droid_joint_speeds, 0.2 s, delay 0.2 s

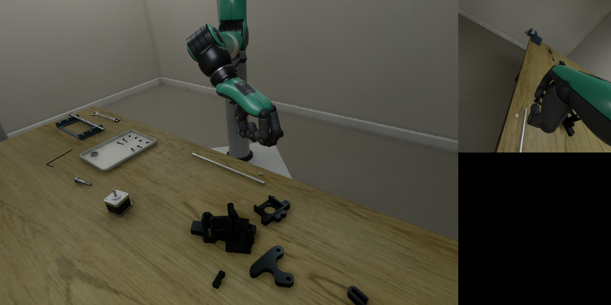R joints 17 12 92 32 -78 -50, 655 -43 106, 6 6 -100, 83 55 8, 8, tips 24 38 133, 26 79 135, 9 54 93. Camera 1241 -161 467, -84 6 -54, 12 99 -7

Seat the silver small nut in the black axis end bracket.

[-0.03, 0.00, -0.36, 0.00, 0.25, -0.25, 0.94, 0.000, 0.000, 0.000, 0.000, 0.000, 0.000, 0.000, 0.000, 0.000]
